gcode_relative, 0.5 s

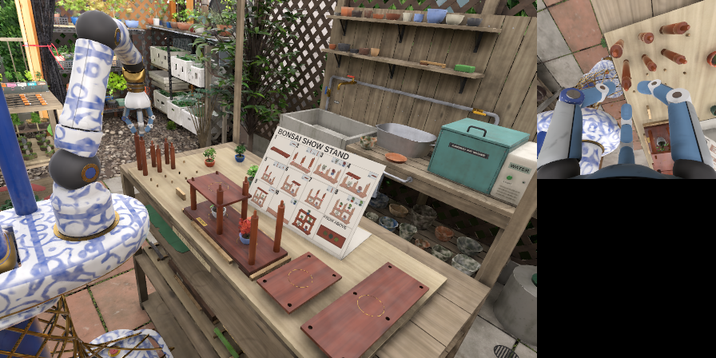R 343 338 209, 1 0 -100, 71 -71 1, 36, tips 0 -26 147, 23 13 147, -22 13 147. Base. Camera -54 -847 640, 60 66 -46, 77 -64 8

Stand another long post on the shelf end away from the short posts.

G91 G1 X-0.1 Y0.1 Z-20.6 A0.0 B0.0 C0.0 S29.3
M100 (thumb) 0.0 1.7 0.3
M100 (index) -1.0 -0.6 0.6
M100 (middle) 1.7 0.0 0.7
